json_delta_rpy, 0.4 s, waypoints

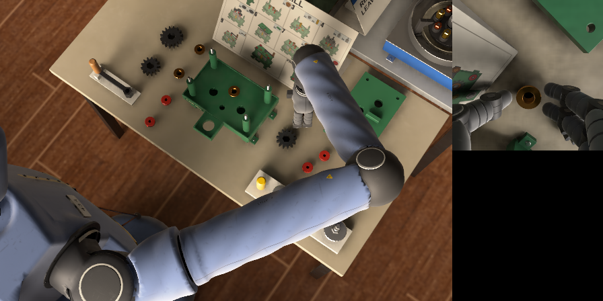R 785 -255 787, -1 1 -100, -79 -61 1, 43, tips 0 -33 176, 15 32 178, -15 33 178. Base. Camera 196 -504 2509, 19 20 -96, 59 -81 -5

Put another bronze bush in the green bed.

{"arm": {"position": {"x": 0.0, "y": 0.0, "z": -8.0}, "rotation": {"roll": 0.0, "pitch": -0.5, "yaw": 0.0}, "grip": 0.29, "thumb": {"thumb_x": 0.0, "thumb_y": -0.3, "thumb_z": 0.1}, "index": {"index_x": 0.0, "index_y": 0.3, "index_z": -0.2}, "middle": {"middle_x": 0.0, "middle_y": 0.2, "middle_z": -0.8}}, "base": {"forward": -0.4, "left": 0.7, "turn_left": 0.0}}
